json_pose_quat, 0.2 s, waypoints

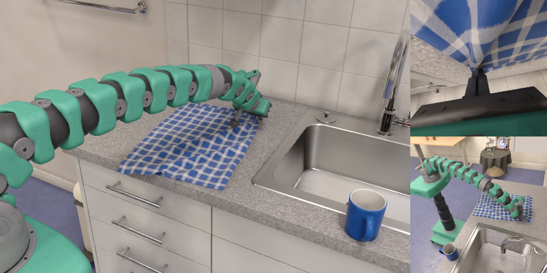R 949 -143 23, 70 -1 -72, 1 100 0, 2. Camera -257 -625 713, 74 43 -51, 49 -87 -1
{"arm": {"position": [0.949, -0.143, 0.023], "rotation": [0.377, 0.006, 0.926, -0.004], "gripper": 0.002}}

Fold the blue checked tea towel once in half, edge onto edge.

{"arm": {"position": [0.956, -0.158, 0.023], "rotation": [0.399, 0.012, 0.917, -0.011]}}
